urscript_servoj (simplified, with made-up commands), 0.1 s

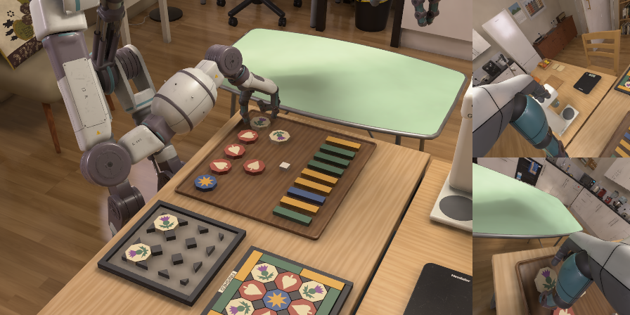R joints 57 12 -80 124 19 -80 28, 338 260 39, 0 1 -100, 42 91 1, 42, tips 21 15 153, 21 101 155, 9 54 92. L joints 93 49 -31 106 58 -105 33, 740 325 499, 0 0 -100, -100 0 0, 119, tips 22 14 152, 30 -130 154, 6 -130 154. Torso joints 465. Camera 1594 -889 1135, -62 52 -59, 65 76 -1
right: servoj([1.0001, 0.2016, -1.4021, 2.1612, 0.3396, -1.4029, 0.4929])
right: rq_move(164)
right: set_thumb([0.021, 0.015, 0.153])
right: set_index([0.021, 0.101, 0.155])
right: set_middle([0.009, 0.054, 0.092])
left: servoj([1.6251, 0.8473, -0.5403, 1.8434, 1.0117, -1.8408, 0.5827])
left: rq_move(0)
left: set_thumb([0.022, 0.014, 0.152])
left: set_index([0.030, -0.130, 0.154])
left: set_middle([0.006, -0.130, 0.154])
set_torso([0.465])

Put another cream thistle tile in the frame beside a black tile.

right: servoj([0.9892, 0.2106, -1.4086, 2.1479, 0.3272, -1.3792, 0.4880])
right: set_thumb([0.021, 0.014, 0.154])
